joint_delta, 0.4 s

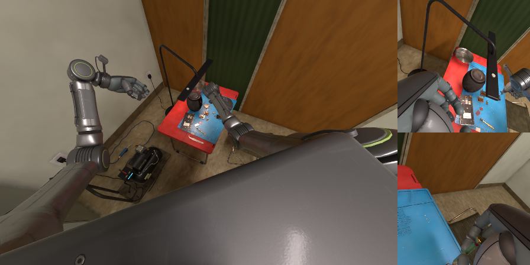R joints 32 10 66 -25 -108 102, 654 -404 61, 0 0 -100, -26 -97 0, 0, tips 22 43 127, 22 65 130, 8 54 74, -12 51 67, -26 50 60. L joints 45 10 85 58 -103 35, 662 51 341, -54 -60 -59, -84 38 38, 10, tips 21 -36 128, 21 -76 130, 7 -52 88, -12 -48 79, -25 -47 71. Torso joints 531. Camera 120 -23 804, 49 -18 -85, -33 -94 0

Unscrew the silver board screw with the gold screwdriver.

R491499516494512468500t500505498i501496498m500499501r500500500l500500500 L500500500500500500501t500500500i500500500m500500500r500500500l500500500
